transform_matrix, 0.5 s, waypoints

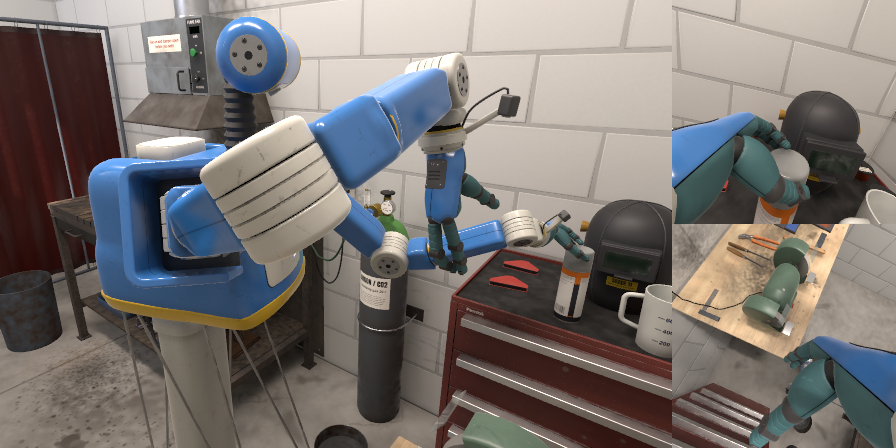R 491 -109 393, 50 46 -73, -36 -66 -66, 96, tips 15 -12 123, 21 106 124, 4 106 125. L 767 401 199, 83 11 -55, 4 -99 -13, 64, tips 16 -8 125, 23 -78 125, 3 -97 126. Base. Camera 463 -725 613, -28 90 -33, 96 29 0
right matrix: 0.785 -0.360 0.503 0.491 -0.597 -0.655 0.463 -0.109 0.163 -0.664 -0.730 0.393; gripper: 0.096; thumb: 0.015 -0.012 0.123; index: 0.021 0.106 0.124; middle: 0.004 0.106 0.125
left matrix: 0.555 0.045 0.830 0.767 -0.086 -0.990 0.111 0.401 0.827 -0.133 -0.546 0.199; gripper: 0.064; thumb: 0.016 -0.008 0.125; index: 0.023 -0.078 0.125; middle: 0.003 -0.097 0.126
base: 0.000 0.000 0.000

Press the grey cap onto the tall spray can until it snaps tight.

right matrix: 0.785 -0.360 0.504 0.491 -0.597 -0.655 0.463 -0.108 0.163 -0.665 -0.729 0.393
left matrix: 0.555 0.045 0.830 0.737 -0.084 -0.991 0.109 0.397 0.827 -0.130 -0.546 0.228; gripper: 0.094; thumb: 0.015 0.008 0.124; index: 0.021 -0.101 0.126; middle: 0.004 -0.101 0.126
